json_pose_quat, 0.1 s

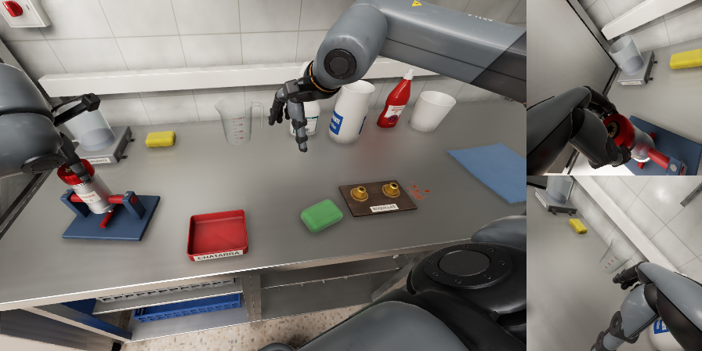R 481 -252 226, 0 0 -100, 100 5 0, 96, tips 17 -13 122, 29 106 123, 6 107 125, -18 107 121. L 592 203 185, 0 -1 -100, -85 -53 1, 51, tips 18 -13 124, 27 -80 125, 6 -81 125, -14 -42 56. Base. Head -24 46. Camera 124 -32 512, 64 -28 -72, -40 -92 0
{"right": {"position": [0.481, -0.252, 0.226], "rotation": [0.000, 0.691, 0.723, -0.003], "gripper": 0.096, "thumb": [0.017, -0.013, 0.122], "index": [0.029, 0.106, 0.123], "middle": [0.006, 0.107, 0.125], "ring": [-0.018, 0.107, 0.121]}, "left": {"position": [0.592, 0.203, 0.185], "rotation": [0.006, 0.874, -0.487, 0.001], "gripper": 0.051, "thumb": [0.018, -0.013, 0.124], "index": [0.027, -0.080, 0.125], "middle": [0.006, -0.081, 0.125], "ring": [-0.014, -0.042, 0.056]}, "base": [0.000, 0.000, 0.000], "head": [-0.415, 0.802]}

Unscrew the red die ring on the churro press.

{"right": {"position": [0.481, -0.253, 0.226], "rotation": [0.000, 0.690, 0.723, -0.003]}, "left": {"position": [0.593, 0.204, 0.186], "rotation": [-0.002, 0.968, -0.250, -0.003], "gripper": 0.036, "thumb": [0.020, -0.039, 0.119], "index": [0.026, -0.065, 0.123], "middle": [0.006, -0.066, 0.122], "ring": [-0.013, -0.042, 0.057]}, "head": [-0.412, 0.801]}
